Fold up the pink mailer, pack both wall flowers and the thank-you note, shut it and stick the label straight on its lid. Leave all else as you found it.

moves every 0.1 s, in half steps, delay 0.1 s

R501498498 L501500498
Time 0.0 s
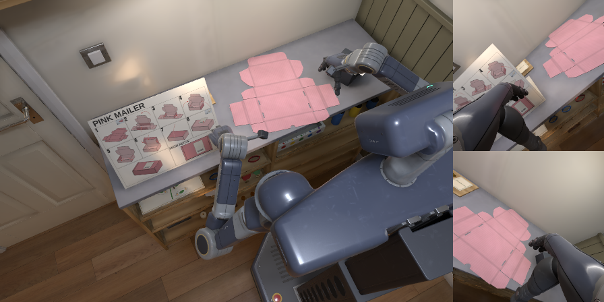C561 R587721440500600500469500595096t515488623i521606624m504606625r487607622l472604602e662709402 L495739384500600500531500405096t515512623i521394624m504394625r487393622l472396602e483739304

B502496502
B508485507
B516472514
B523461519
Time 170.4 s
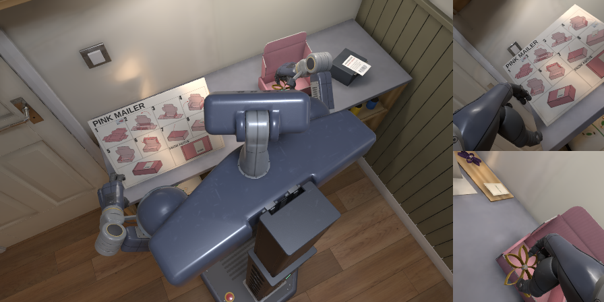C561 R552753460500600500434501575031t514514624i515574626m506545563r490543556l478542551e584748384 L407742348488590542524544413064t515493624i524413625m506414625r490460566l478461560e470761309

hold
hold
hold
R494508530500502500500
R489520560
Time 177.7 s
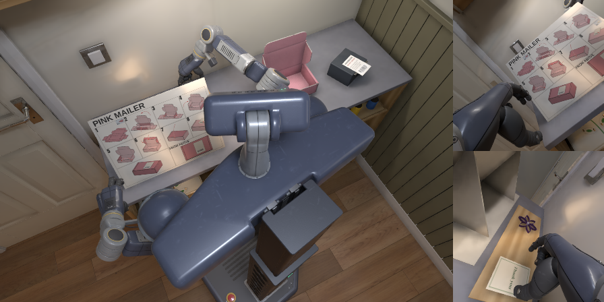C561 R458757471502600495404500473051t515502624i516592625m506544574r490540566l479539560e536717433 L407742344487590542527544414064t515493624i524413625m506414625r490460566l478461560e471760308

R526498509500506500500 B499499513
R528496509500506500500 B499499514
R530498509500506500500 B499498515
R531500510500506500500 B499498516
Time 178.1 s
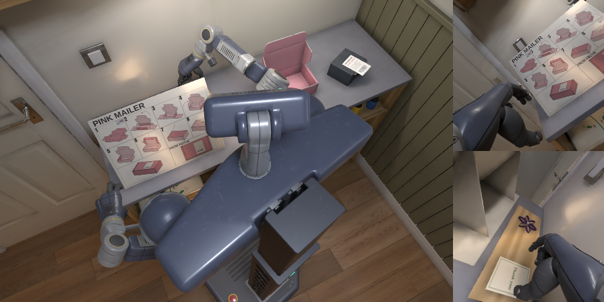C561 R457757471502600495404500473051t515502624i516592625m506544574r490540566l479539560e536719434 L407742340485590541531544415064t515493624i524413625m506414625r490460566l478461560e472760306

R533500512500506500500 B499498517
R535498513500508500500 B499498518
R537498512502508500500e532502503 B499498519
R539498512500508500500e532502502 B498498520
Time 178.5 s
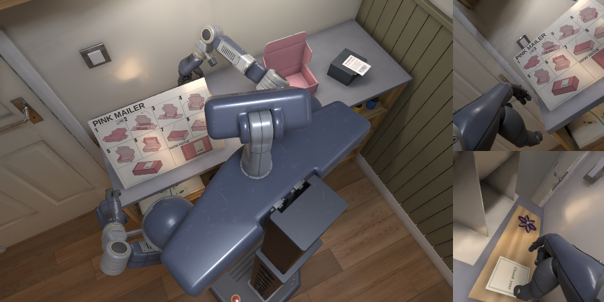C561 R457757472501600495404500473051t515502624i516592625m506544574r490540566l479539560e536721435 L407742334483590540535544417064t515493624i524413625m506414625r490460566l478461560e474760304

R540498515500508500500 B498498520
R542500514500508500500 B499498521
R542498515500508500500 B499498522
R542498515500508500500 B498497522
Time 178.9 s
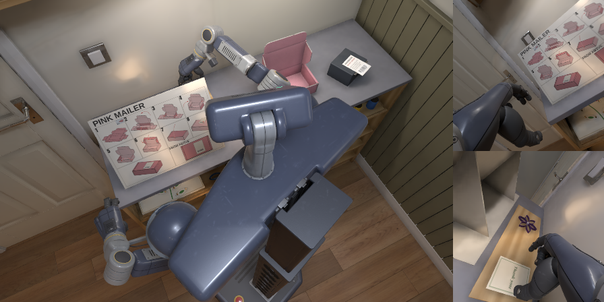C561 R458757472501600495404500473051t515502624i516592625m506544574r490540566l479539560e538722436 L407742327480590539540544420064t515493624i524413625m506414625r490460566l478461560e476760301

R544498515500510500500 B498497523
R548498516500510500500 B499498523
R547498517500510498500 B499498523
R545500517500510498500 B498497524
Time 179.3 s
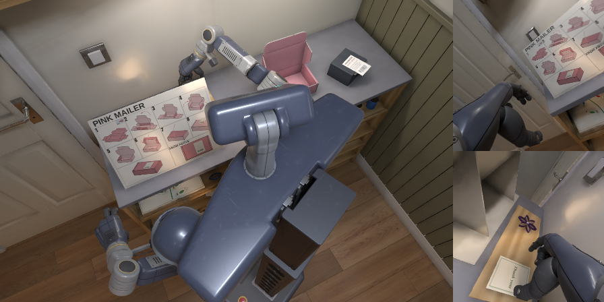C561 R458757472501600495404500473051t515502624i516592625m506544574r490540566l479539560e537725436 L408742319478590538546544423064t515493624i524413625m506414625r490460566l478461560e479760299

R545500516500510500500 B498497525
R549498516500508500500 B498497525
R549498517500508500500e534502498 B498497524
R547498517500510500500 B498498524
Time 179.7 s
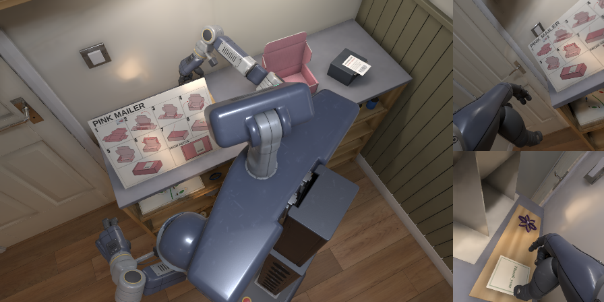C561 R458757472502600495404500473051t515502624i516592625m506544574r490540566l479539560e537727437 L410742311475590536552544426064t515493624i524413625m506414625r490460566l478461560e482760296

R547498516500510500500 B498498525
R548498515500510500500 B499497525
R547498516500510500500 B499497524
R547500517500510500500 B498497524
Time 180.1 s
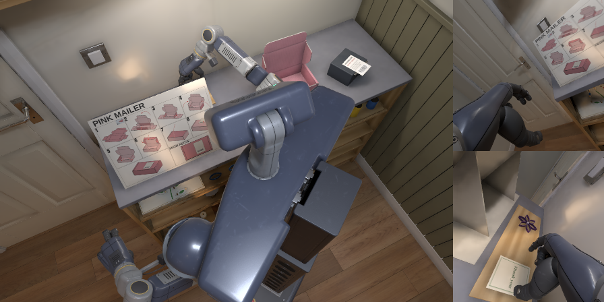C561 R458757472501600495404500473051t515502624i516592625m506544574r490540566l479539560e537728437 L412742303472590534557544431064t515493624i524413625m506414625r490460566l478461560e485761294

R547500516501510498500 B498497524
R548498515501510498500 B498498524
R543496516500508500500 B498498523
R542498514500508500500 B499498523
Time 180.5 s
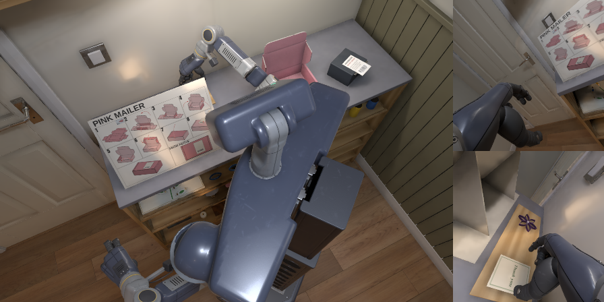C561 R458757472502600495404500473051t515502624i516592625m506544574r490540566l479539560e536730437 L415742297470590532561544434064t515493624i524413625m506414625r490460566l478461560e488761292

R543498513500510500500 B499497522
R541500516500510500500e528502495 B498497521
R542500515500508500500 B498498521
R541496513500508500500 B499498520
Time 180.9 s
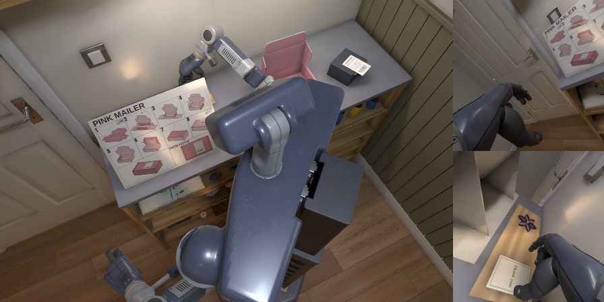C561 R458757472502600495404500473051t515502624i516592625m506544574r490540566l479539560e535732437 L418742290468590529566544439064t515493624i524413625m506414625r490460566l478461560e491760290

R538496511500508500500 B499498519
R535498513500506500500 B499498519
R534500513500506500500 B499498518
R534498511501506498500 B499498517
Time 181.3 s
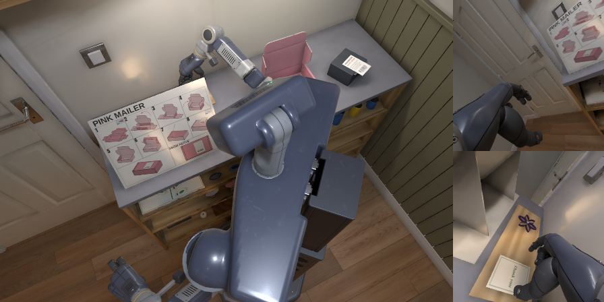C561 R458757472501600495404500473051t515502624i516592625m506544574r490540566l479539560e534733436 L421742284466590528570544443064t515493624i524413625m506414625r490460566l478461560e494760289

R532498510501506498500 B498498516
R529498508500506500500 B498499515
R527498507500506500500 B499499513
R525498506500506500500 B500499512
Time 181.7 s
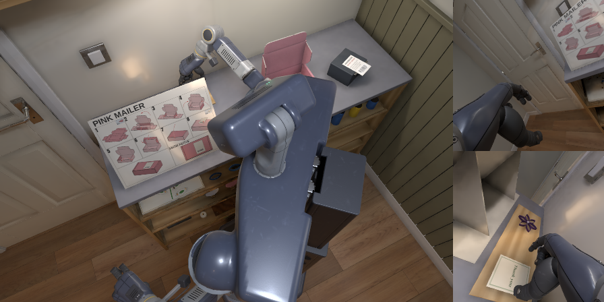C561 R458757472502600495404500473051t515502624i516592625m506544574r490540566l479539560e533734436 L424742279465590526572544447064t515493624i524413625m506414625r490460566l478461560e497760288

R522498507500504500500 B499498512
R519498508500504500500 B499499511
R519498505500504500500 B499499509
R516498503500504500500 B500499507
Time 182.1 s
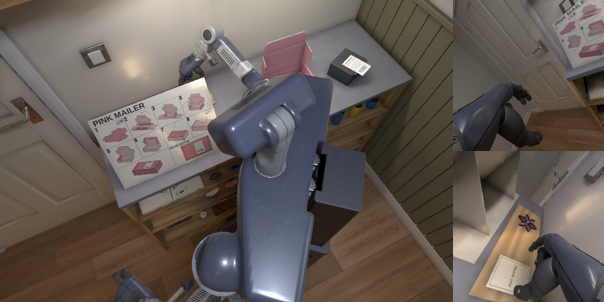C561 R458757472502600495404500473051t515502624i516592625m506544574r490540566l479539560e532734436 L425742277464590525574544449064t515493624i524413625m506414625r490460566l478461560e498760287

R513498503 B500499506
R510498503500502500500 B500500506
R509498502 B499500505
R507498498
